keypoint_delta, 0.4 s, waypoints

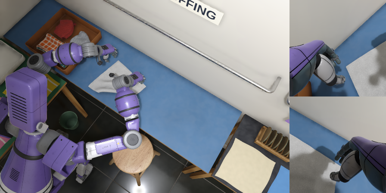R -42 1275 573, 2 100 1, 71 -2 70, 35, tips 15 22 124, 21 72 125, 4 71 126, -12 72 122. L -193 1249 724, 2 100 2, -72 3 -69, 35, tips 15 -22 124, 21 -71 125, 4 -72 125, -13 -72 122. Base. Camera 2126, 1 93 35, 100 -1 0

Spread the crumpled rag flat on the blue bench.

R527530502500499503497501493t500499500i500500500m500500500r500500500 L548549499497499502492502494t500500500i500500500m500500500 B500500500
